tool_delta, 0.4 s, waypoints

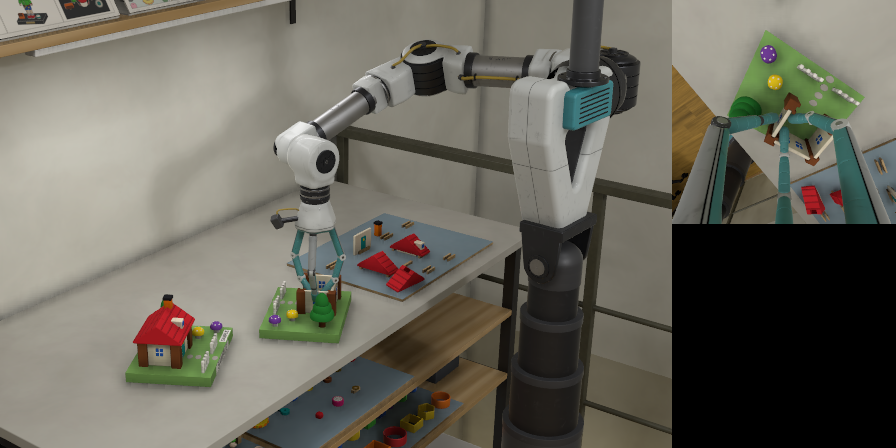R -38 936 1965, 1 100 0, 13 0 99, 15, tips 0 -16 199, 11 8 199, -11 7 199. Base. Camera 1001, 0 37 93, 100 0 0

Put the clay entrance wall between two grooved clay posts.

R498512473500501499501t500501500i502500500m498501500 B500500500
